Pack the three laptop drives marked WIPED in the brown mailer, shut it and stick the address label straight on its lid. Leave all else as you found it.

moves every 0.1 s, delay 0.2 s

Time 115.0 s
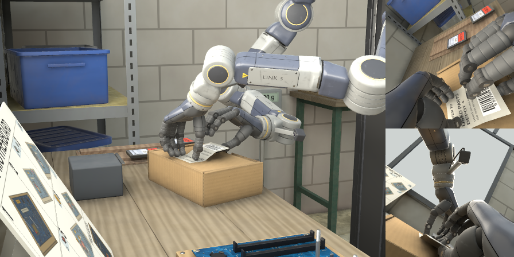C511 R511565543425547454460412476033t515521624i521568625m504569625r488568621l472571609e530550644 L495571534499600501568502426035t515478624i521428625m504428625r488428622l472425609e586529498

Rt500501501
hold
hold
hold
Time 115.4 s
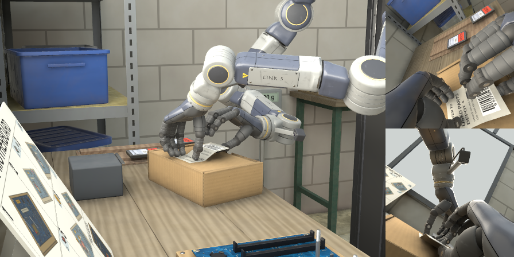C511 R511565543425547454460412476032t515521625i521568625m504569625r488568621l472571609e530550644 L495571534499600501568502427035t515478624i521428625m504428625r488428622l472425609e586529498

hold
Lt500499500
hold
Lm501500500
hold
Rt500499499
hold
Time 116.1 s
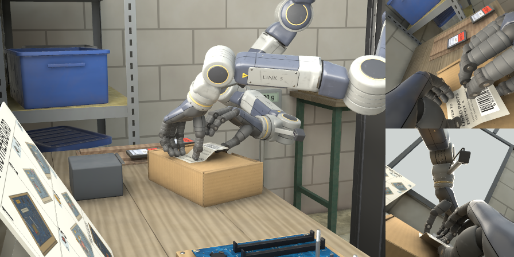C511 R511565543425547454460412476032t515522625i521568625m504569625r488568621l472571609e529550644 L495571534499600501568501427035t515478624i521428625m504428625r488428622l472425609e586529498

Lm500500501
hold
hold
hold
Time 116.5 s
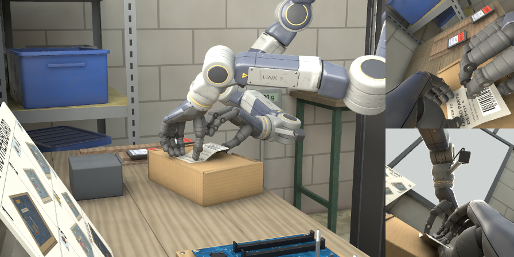C511 R511565543425547454460412476033t515521624i521568625m504569625r488568621l472571609e529550644 L495571534499600501568502427035t515479624i521428625m504429625r488428622l472425609e586529498

Lt500498500m499499500
hold
Rt499501501
hold
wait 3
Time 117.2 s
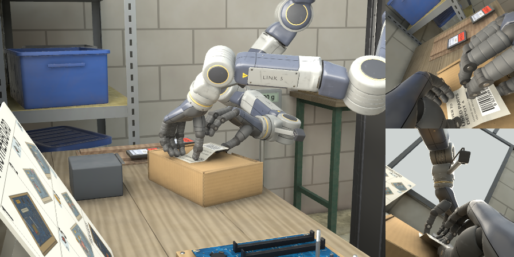C511 R511565543425547454460412476032t515522625i521568625m504569625r488568621l472571609e530550644 L495571534499600501568502427035t515478624i521428625m504428625r488428622l472425609e586529498

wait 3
Lm501499500
hold
Rt500499499
hold
Lm500500501
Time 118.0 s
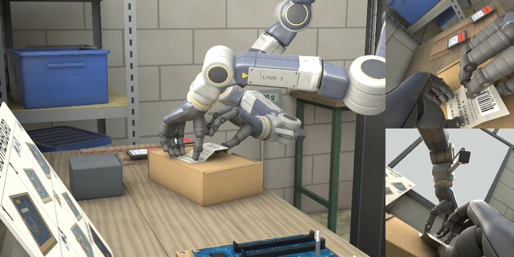C511 R511565543425547454460412476032t515522625i521568625m504569625r488568621l472571609e530550644 L495571534499600501568501427035t515478624i521428625m504428625r488428622l472425609e586529498

hold
hold
R502500501
R503500502t499501500 Lm499500500
